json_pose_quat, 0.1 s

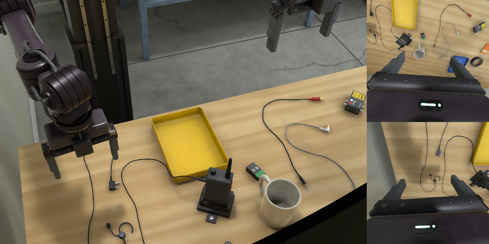R 415 -155 982, 0 0 -100, 0 100 0, 110. L 464 276 1207, 0 0 -100, 0 100 0, 110. Base. Camera 945 -185 1668, -60 28 -75, 41 91 2
{"right": {"position": [0.415, -0.155, 0.982], "rotation": [0.001, 0.000, -1.000, 0.001], "gripper": 0.110}, "left": {"position": [0.464, 0.276, 1.207], "rotation": [0.000, 0.000, -1.000, 0.001], "gripper": 0.110}, "base": [0.000, 0.000, 0.000]}

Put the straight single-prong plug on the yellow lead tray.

{"right": {"position": [0.415, -0.156, 0.982], "rotation": [0.000, 0.000, -1.000, 0.000]}, "left": {"position": [0.464, 0.275, 1.207]}, "base": [-0.002, 0.007, -0.023]}
